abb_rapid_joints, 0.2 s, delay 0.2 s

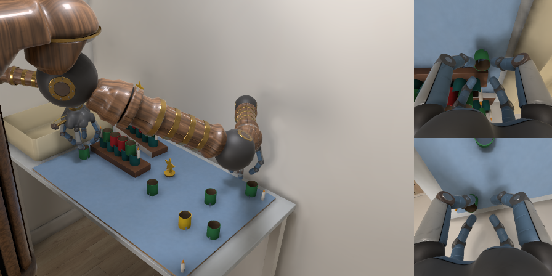R joints 46 63 -91 78 60 -81 5, 770 -300 114, 7 -2 -100, 86 50 5, 55, tips 0 -38 179, 38 0 179, 0 37 179, -37 0 178. L joints 83 62 -121 126 40 -83 11, 484 333 93, 16 8 -98, -72 69 -6, 56, tips 0 38 179, 37 0 178, 0 -38 179, -38 0 179. Torso joints 449. Base. Camera -380 -985 1021, 69 52 -50, 63 -77 7
T_ROB_R: MoveAbsJ [45.6,62.8,-91.0,78.3,60.0,-81.0,5.0], vmax, fine, tool0;
T_ROB_R: g_MoveTo 55.3;
T_ROB_R: Set_thumb [0.0,-37.6,179.1];
T_ROB_R: Set_index [37.6,0.0,179.2];
T_ROB_R: Set_middle [-0.1,37.3,178.7];
T_ROB_R: Set_ring [-37.3,-0.4,178.3];
T_ROB_L: MoveAbsJ [82.6,62.2,-120.9,125.8,39.6,-82.6,10.8], vmax, fine, tool0;
T_ROB_L: g_MoveTo 55.7;
T_ROB_L: Set_thumb [0.0,37.7,178.6];
T_ROB_L: Set_index [37.3,-0.2,178.4];
T_ROB_L: Set_middle [0.1,-37.6,179.0];
T_ROB_L: Set_ring [-37.6,0.2,178.7];
Set_torso [448.8];
Set_base [0.0,0.0,0.0];

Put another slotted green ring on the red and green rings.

T_ROB_R: MoveAbsJ [46.1,62.4,-90.5,72.2,59.9,-78.0,0.4], vmax, fine, tool0;
T_ROB_R: Set_index [37.5,0.0,178.7];
T_ROB_R: Set_middle [0.0,36.6,178.6];
T_ROB_R: Set_ring [-36.6,-0.4,178.3];
T_ROB_L: g_MoveTo 55.8;
T_ROB_L: Set_thumb [0.0,38.2,178.6];
T_ROB_L: Set_index [37.4,-0.2,178.3];
T_ROB_L: Set_middle [0.1,-37.4,179.1];
T_ROB_L: Set_ring [-37.7,0.2,178.7];
Set_base [0.0,-0.1,0.0];
